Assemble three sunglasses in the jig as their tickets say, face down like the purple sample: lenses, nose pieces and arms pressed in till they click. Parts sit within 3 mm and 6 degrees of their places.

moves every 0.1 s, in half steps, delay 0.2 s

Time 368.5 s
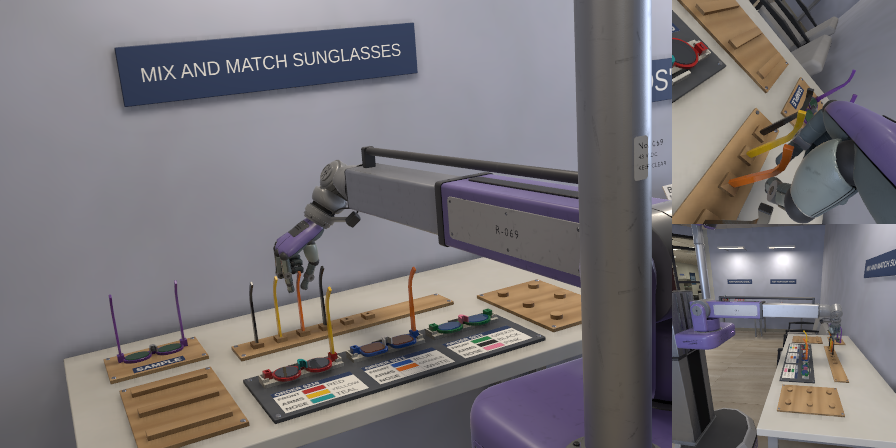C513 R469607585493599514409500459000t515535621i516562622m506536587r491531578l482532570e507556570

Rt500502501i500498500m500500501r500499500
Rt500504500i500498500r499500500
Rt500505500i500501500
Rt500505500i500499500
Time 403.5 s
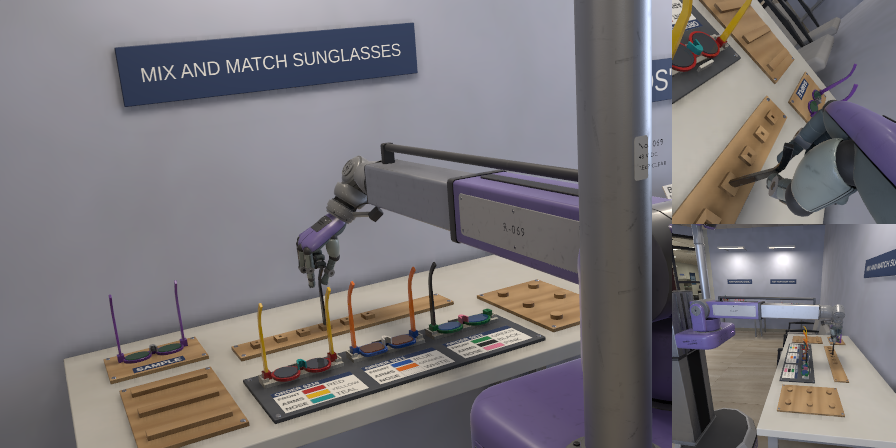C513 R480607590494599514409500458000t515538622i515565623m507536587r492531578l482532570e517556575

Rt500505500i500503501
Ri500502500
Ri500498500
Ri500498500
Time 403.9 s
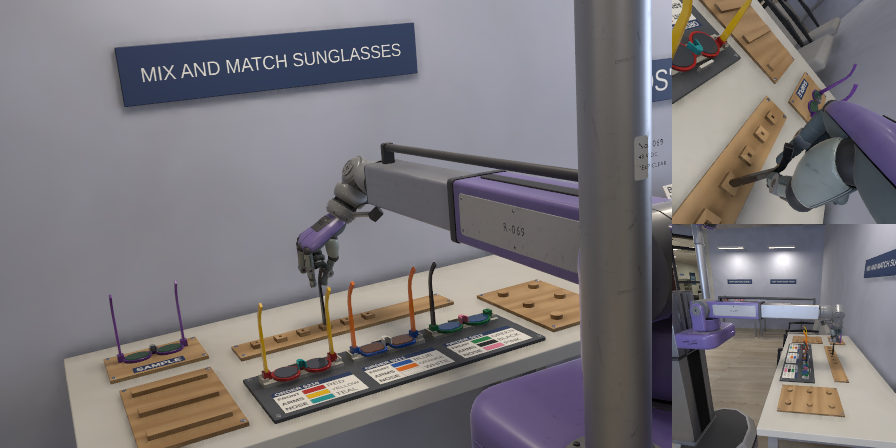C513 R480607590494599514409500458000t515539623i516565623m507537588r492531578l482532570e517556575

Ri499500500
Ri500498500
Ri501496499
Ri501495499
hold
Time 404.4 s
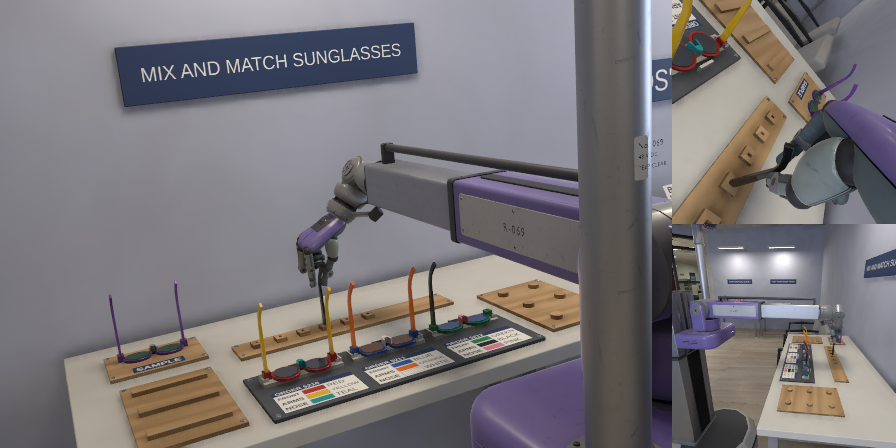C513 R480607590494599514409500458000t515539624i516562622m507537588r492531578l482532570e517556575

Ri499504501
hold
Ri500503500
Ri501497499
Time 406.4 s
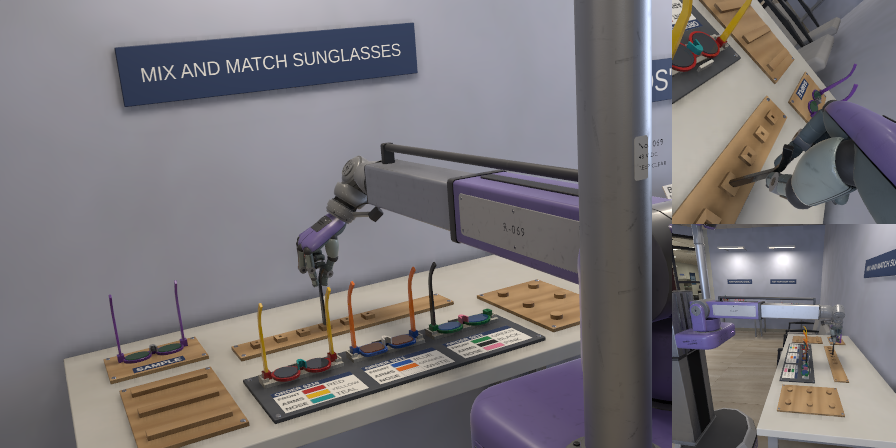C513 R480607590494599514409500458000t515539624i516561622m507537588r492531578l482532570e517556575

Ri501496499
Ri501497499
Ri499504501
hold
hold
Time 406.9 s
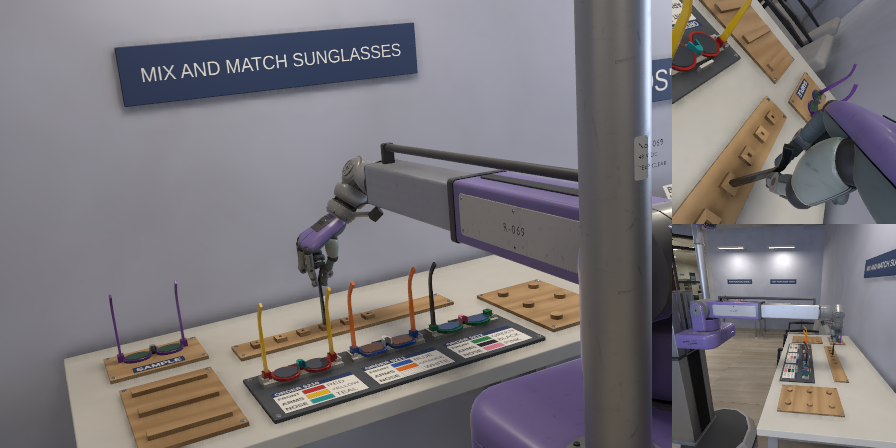C513 R480607590494599514409500458000t515539624i517559621m507537588r492531578l482532570e517556575

Ri500499500
Ri501496499
Ri501495499
hold
Ri499504501
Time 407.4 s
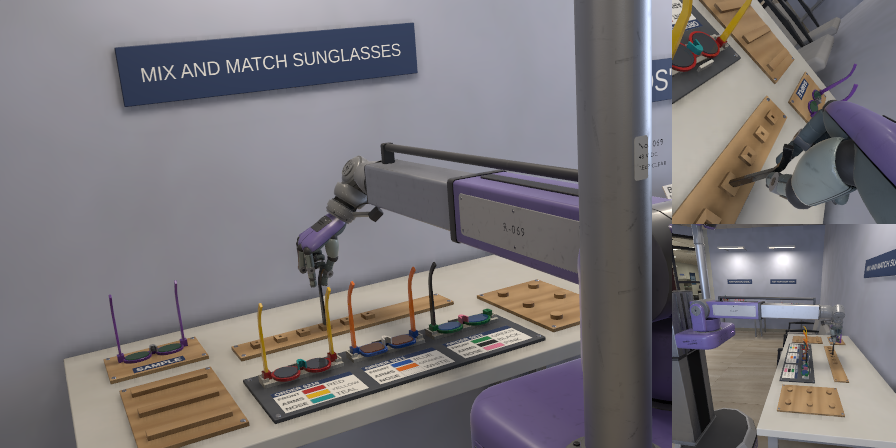C513 R480607590494599514409500458000t515539624i516561622m507537588r492531578l482532570e517556575

hold
Ri500503500
Ri501497499
Ri500499500
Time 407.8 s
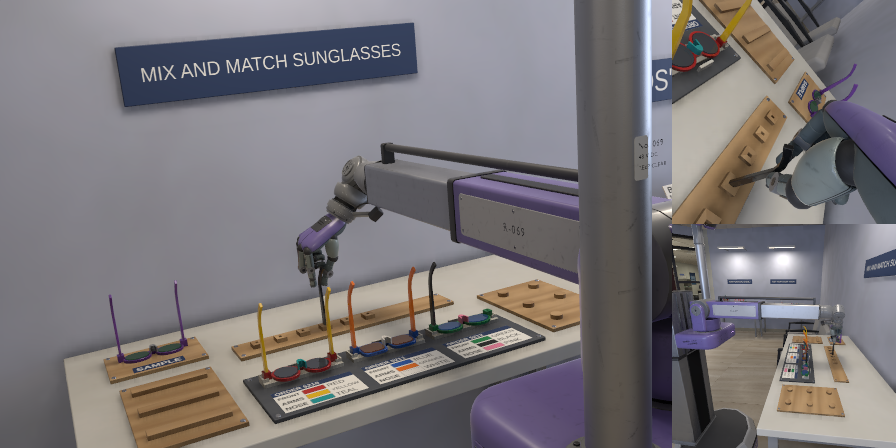C513 R480607590494599514409500458000t515539624i516563622m507537588r492531578l482532570e517556575

Ri499503501
Ri499503501
Ri500499500
Ri501496499
Ri501495499
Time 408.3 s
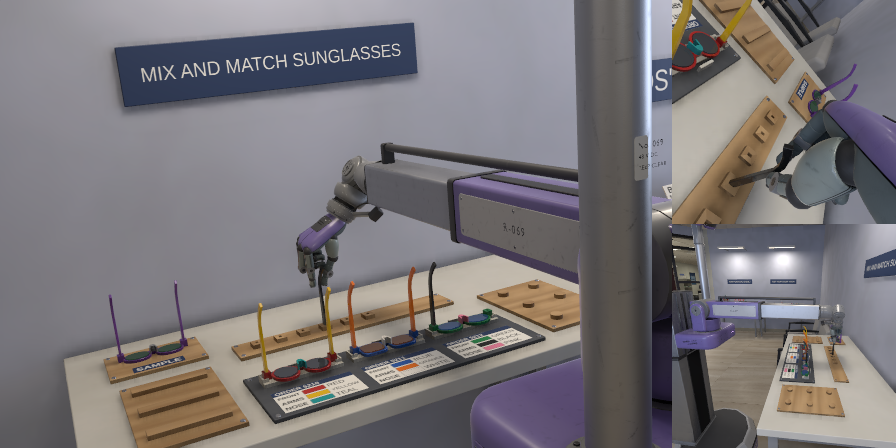C513 R480607590494599514409500458000t515539624i515564622m507537588r492531578l482532570e517556575

Ri500499500
Ri499504501
Ri499503501
Ri500498500
Ri501496499
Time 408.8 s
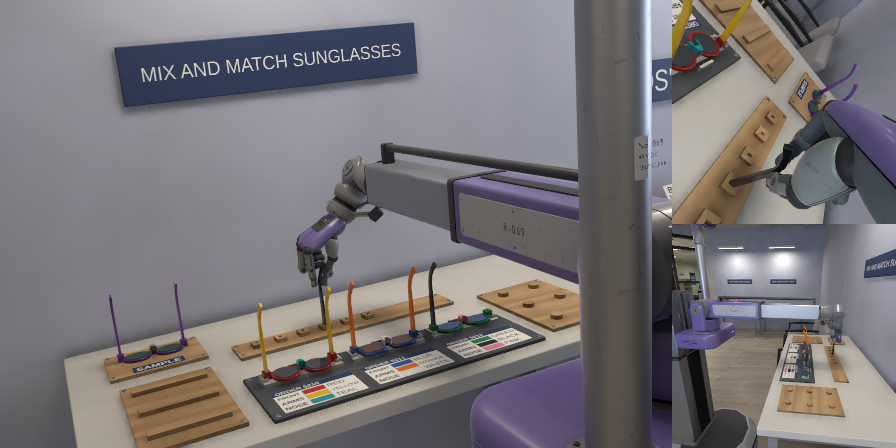C513 R480607590494599514409500458000t515539624i516563622m507537588r492531578l482532570e517556575

Ri501495499
hold
Ri499504501
Ri499504501
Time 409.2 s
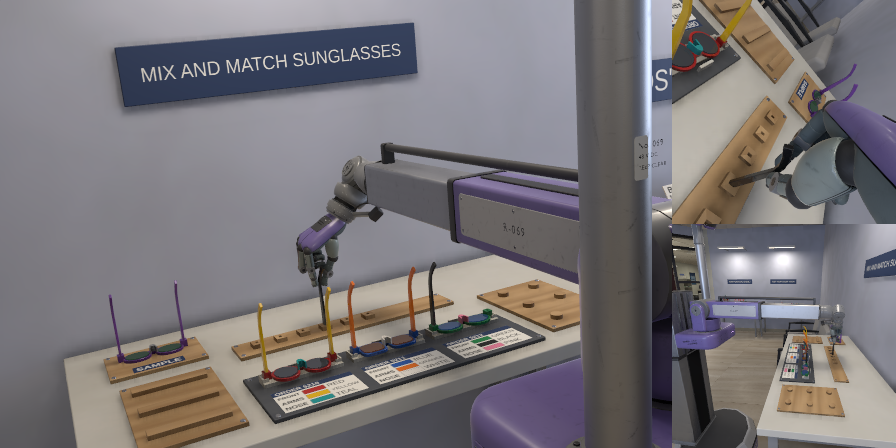C513 R480607590494599514409500458000t515539624i517558621m507537588r492531578l482532570e517556575

Rt500501499i500499500
Rt500494498i500501500
R502496500t500491498i500504500
R502494500t499491499i499506501
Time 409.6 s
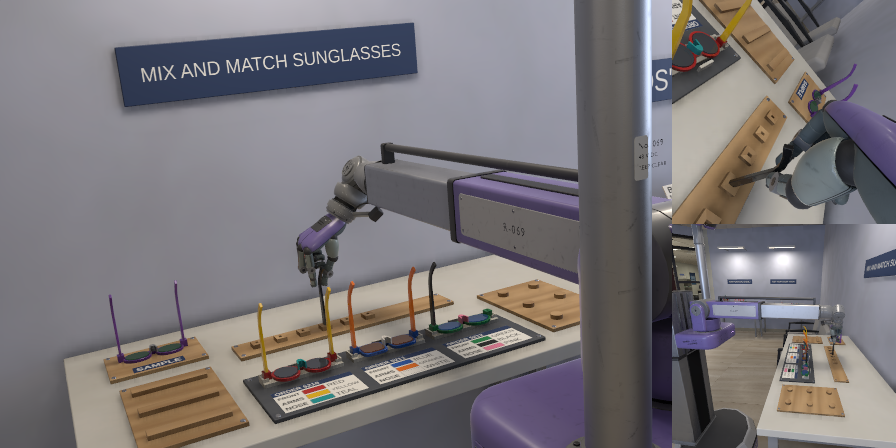C513 R480607590494599514409500458000t515539623i516560622m507537588r492531578l482532570e517556575

hold
R502496498
R502494498t500499500
R502486498
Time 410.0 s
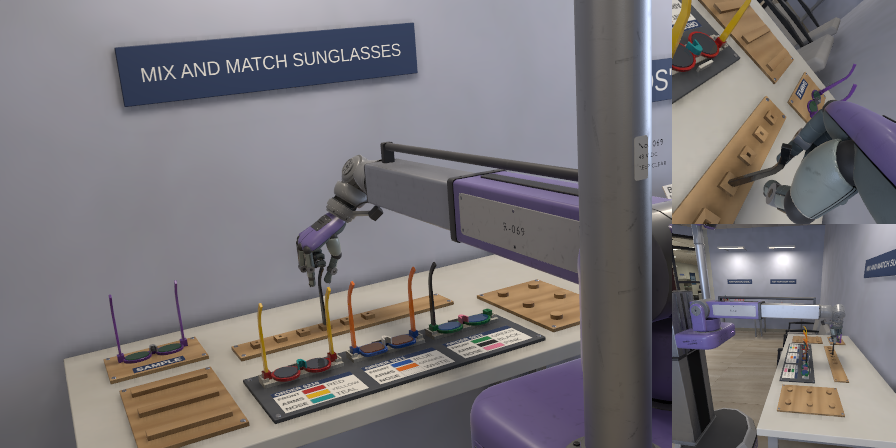C513 R480606591494599514409500458007t515529622i515566623m507536587r492531578l482532570e517556576

R502474498
R502458498
R502442498
R502446498
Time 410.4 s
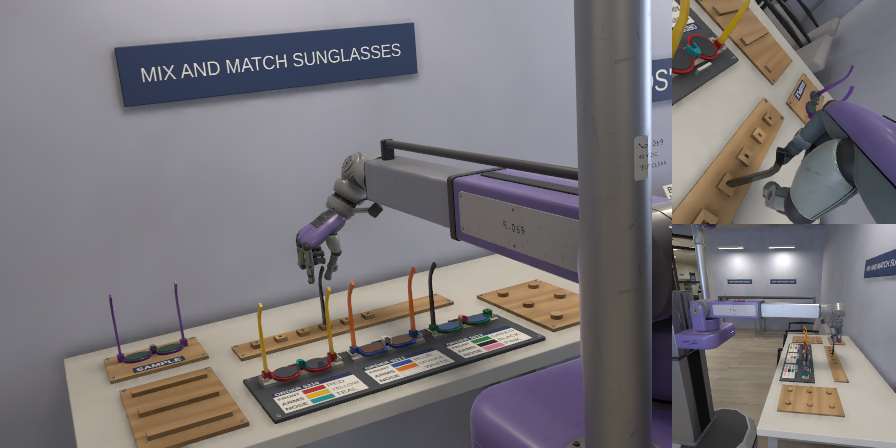C513 R480603590494599514409500458007t515529622i515566623m507536587r492531578l482532570e517552575

R502462500
R502480500
hold
hold
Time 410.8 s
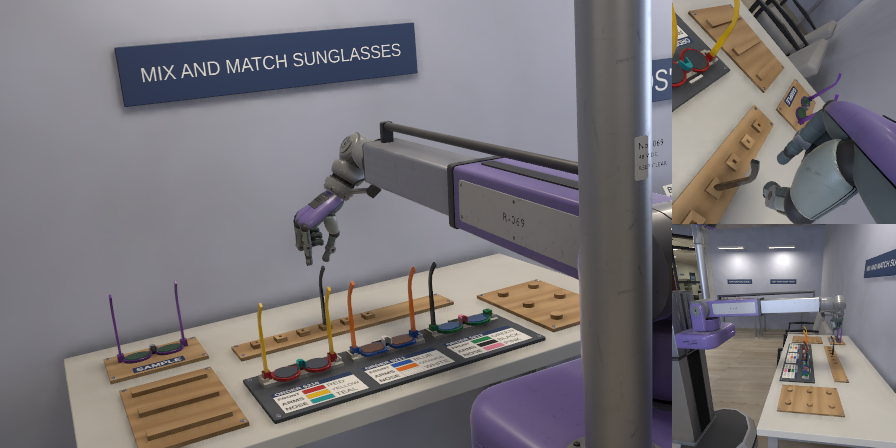C513 R480593591494599514409500458007t515529622i515566623m507536587r492531578l482532570e517545576

hold
hold
hold
hold
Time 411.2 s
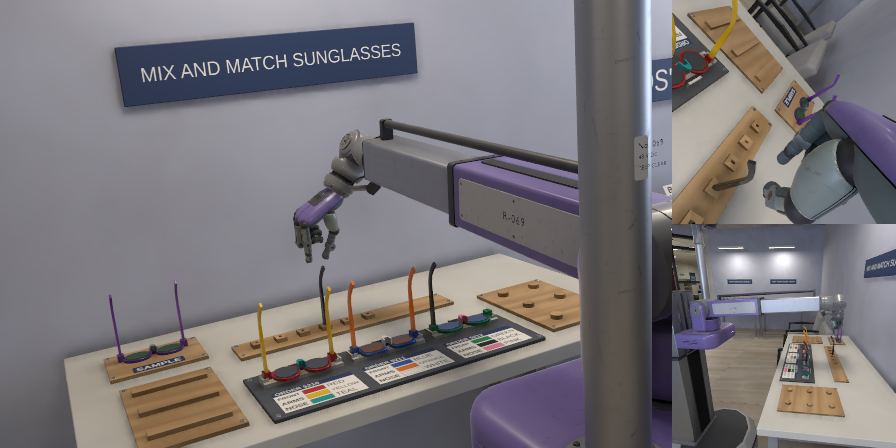C513 R480593591494599514409500458007t515529622i515566623m507536587r492531578l482532570e517545576

hold
hold
R500520498502498500500t500503500i500496499
R500542498t501505499i501495499m500500499
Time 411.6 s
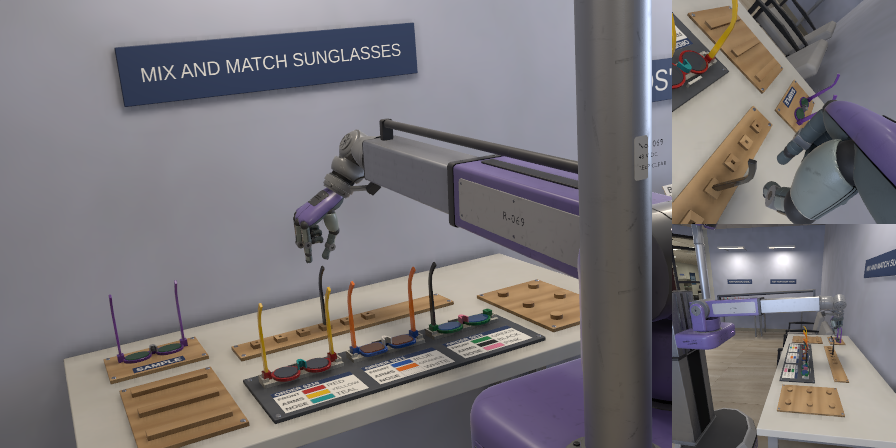C513 R480593591494599514409500458007t515529622i515566623m507536587r492531578l482532570e517545576

R500548498500498500500t502513496i502487497m500499497r500499497l501500498
R502540498t500501500i500502500m499500500r499500500l501500500
R502534498t499498501i499505501
R502526498r500500501
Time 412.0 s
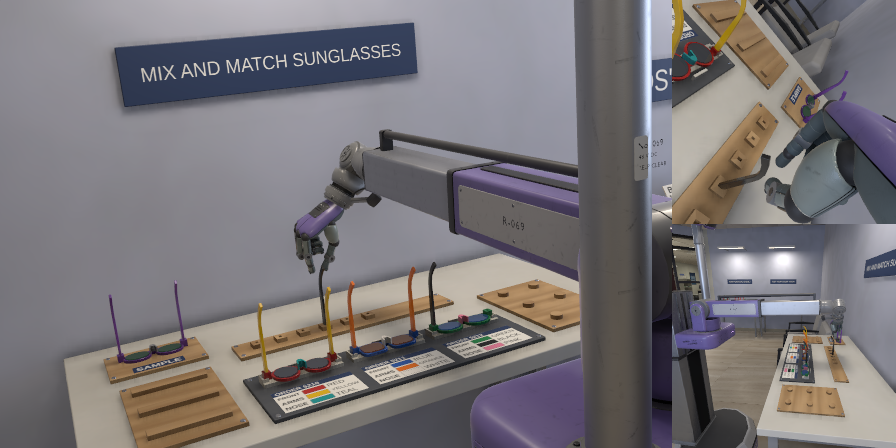C513 R480602591494599514410500456000t516537620i517557621m507536585r492531577l482532569e516553576

R502514498i499503501
Ri500501500
Ri500499500
Ri500498500
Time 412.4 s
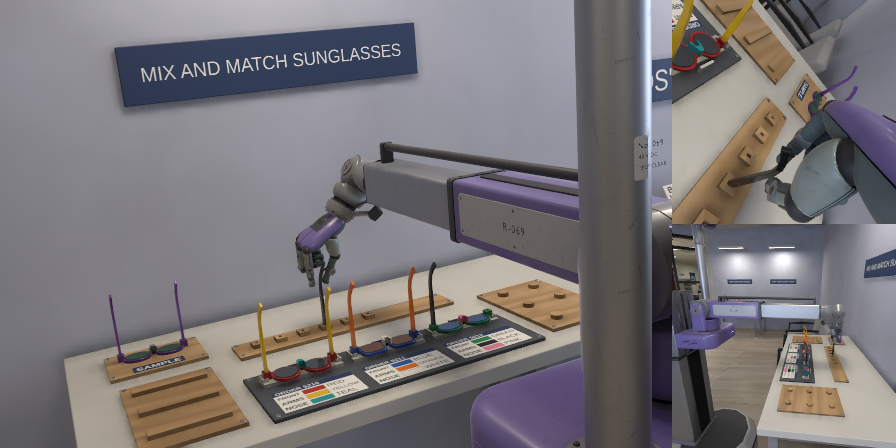C513 R480607590494599514410500456002t515533622i515565623m506536587r491531578l482532570e516556576

Rt500501500i500499500
Rt500504501i500497500
Rt500504500i501496499
Rt500504500i501495499
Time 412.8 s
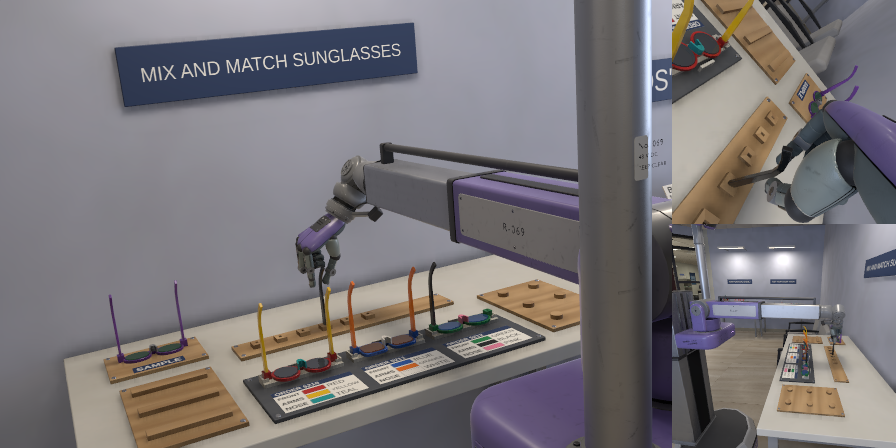C513 R480607590494599514410500456001t515534622i516563622m506536587r491531578l482532570e516556576

Rt500505500
Ri499504501
Rt500504500
Rt500505500i500502501
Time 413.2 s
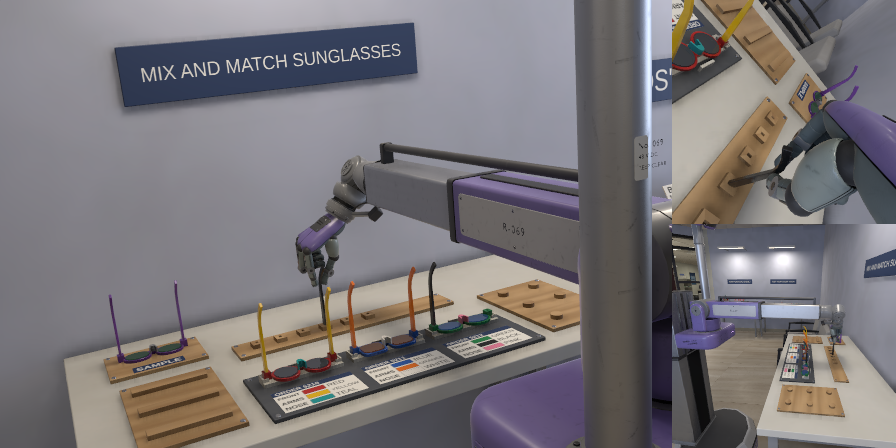C513 R480607590494599514410500456000t515539622i517558621m506536587r491531578l482532570e516556576

Ri501496499
hold
hold
Rt500503499i499504501
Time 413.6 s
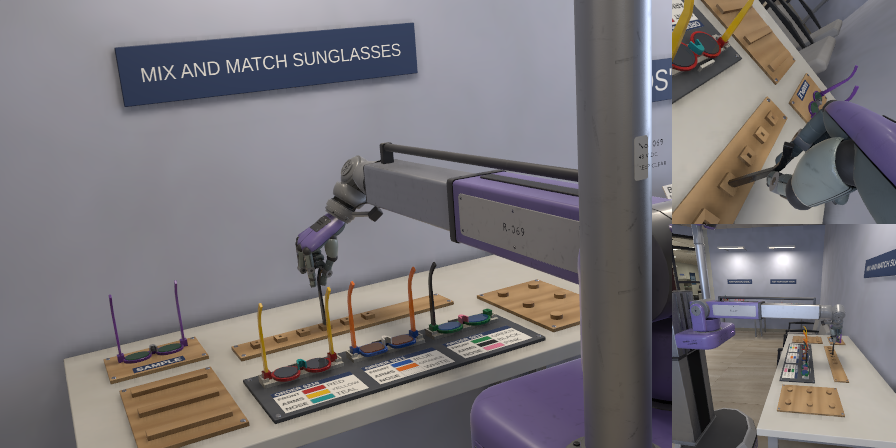C513 R480607590494599514410500456000t515540623i516560622m506537587r491531578l482532570e516556576

Rt501513494i500499500m501499498r500500498l500500499
Rt502523488i502487496m501498496r500499496l501500497
Rt504532482i505474490m501498496r500499496l502499496
Rt502529485m500498496r500499496l502500496
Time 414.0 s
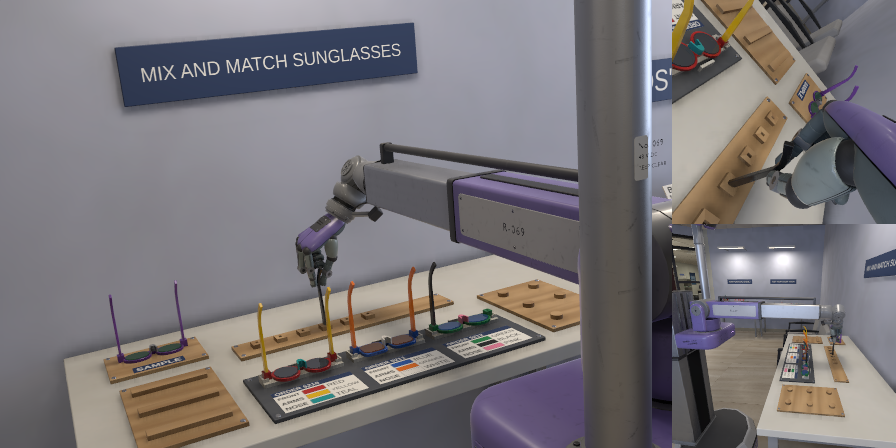C513 R480607590494599514410500456000t517544622i516561622m506537587r491531578l482532569e516556576

Rt502528485m500498496r500499496l502500496
Rm500498496r500499496l501499496
Rm500498496r500499496l501499496
Rm501498496r500499496l500499496
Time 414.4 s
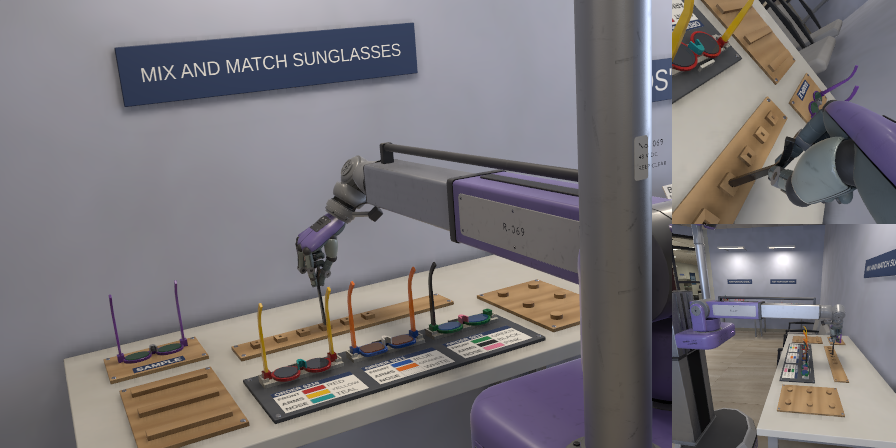C513 R480607590494599514410500456000t517546622i516560622m506537584r492530573l484531564e516556576

Ri505475490m501498496r500499496
R504496498r500499496l500500498
R506478498m500498496r500500496l500501498
R514458497
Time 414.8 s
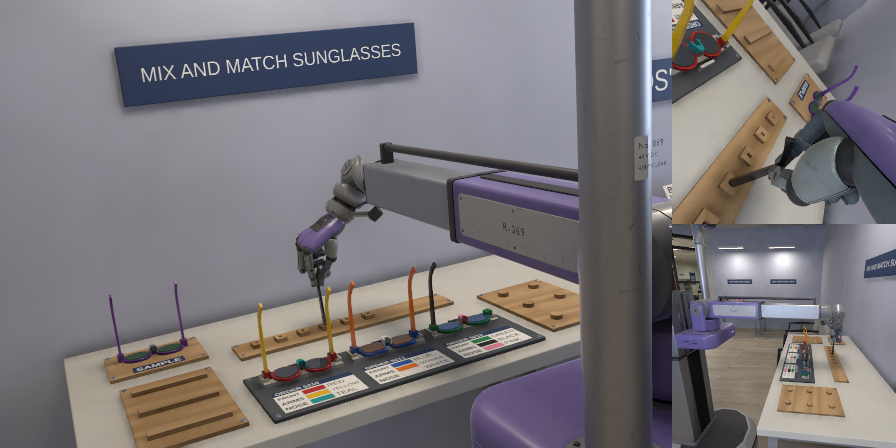C513 R480606590494599514410501456000t517546621i516560622m506537582r492528568l483530558e516556576

R541454495
R571460492m501499496r500500497
R595476490500502502500
R609486487
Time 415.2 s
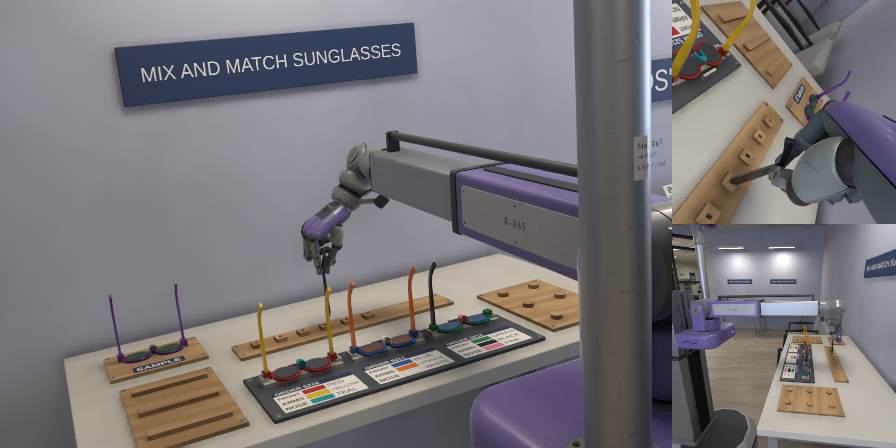C513 R488599590494599514410500456000t517546621i516560622m506537581r492528566l483531557e523549574

R613492487i505474490m500499496l501500500
R615494487
R613496487500502498500
R613494487t502526485m500499496
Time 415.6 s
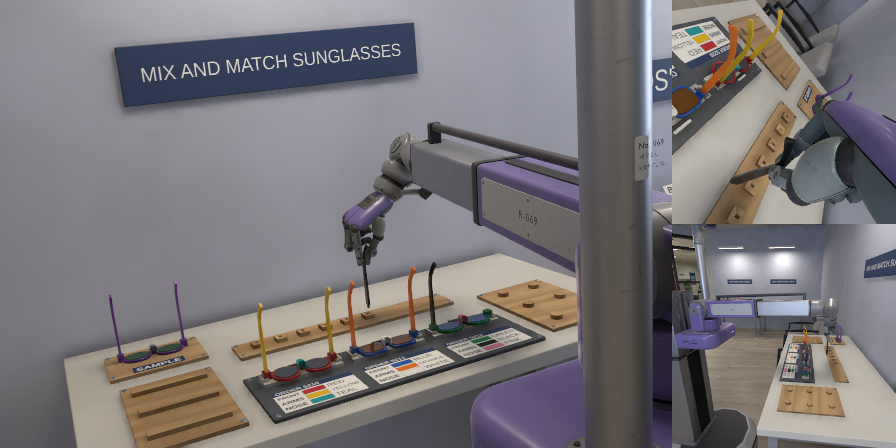C513 R510597587493599514410499457000t517546621i516560622m506537580r492528565l483531556e544548571

R613494487498502500500
R613494487
R613496487m501499497r500501498
R613496487500502498500
